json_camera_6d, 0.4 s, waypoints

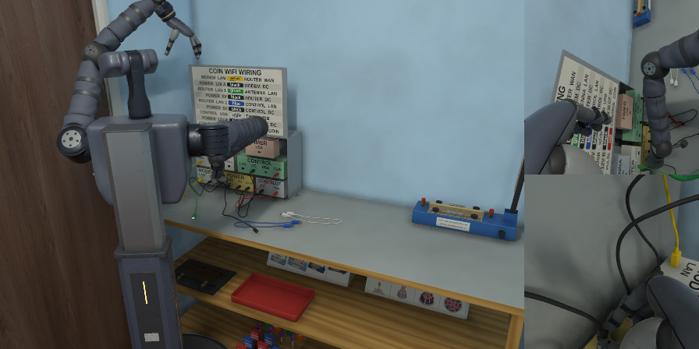R -165 50 2161, 63 42 65, -77 26 58, 0, tips 14 37 124, 17 57 126, 6 45 62, -10 43 56, -22 42 51. L -309 -467 1711, -13 87 48, -98 -5 -17, 96, tips 15 12 123, 21 -106 124, 4 -106 125, -13 -107 122, -28 -104 102. Base. Camera 1599, -3 -94 -35
{"right": {"position": [-0.165, 0.050, 2.161], "rotation": [-0.069, 0.869, -0.490, -0.774, 0.263, 0.575], "gripper": 0.000, "thumb": [0.014, 0.037, 0.124], "index": [0.017, 0.057, 0.126], "middle": [0.006, 0.045, 0.062], "ring": [-0.010, 0.043, 0.056], "little": [-0.022, 0.042, 0.051]}, "left": {"position": [-0.309, -0.467, 1.711], "rotation": [0.125, 0.499, -0.858, -0.983, -0.054, -0.175], "gripper": 0.096, "thumb": [0.015, 0.012, 0.123], "index": [0.021, -0.106, 0.124], "middle": [0.004, -0.106, 0.125], "ring": [-0.013, -0.107, 0.122], "little": [-0.028, -0.104, 0.102]}, "base": [0.000, 0.000, 0.000]}

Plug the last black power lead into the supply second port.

{"right": {"position": [-0.162, 0.050, 2.164], "rotation": [-0.069, 0.870, -0.488, -0.773, 0.263, 0.578], "gripper": 0.003, "thumb": [0.015, 0.034, 0.124], "index": [0.017, 0.060, 0.126], "middle": [0.006, 0.045, 0.062], "ring": [-0.010, 0.043, 0.056], "little": [-0.021, 0.041, 0.052]}, "left": {"position": [-0.308, -0.467, 1.713], "rotation": [0.125, 0.498, -0.858, -0.983, -0.055, -0.175], "gripper": 0.096, "thumb": [0.015, 0.012, 0.123], "index": [0.021, -0.106, 0.124], "middle": [0.004, -0.106, 0.125], "ring": [-0.013, -0.107, 0.122], "little": [-0.028, -0.104, 0.102]}, "base": [0.000, 0.000, 0.000]}
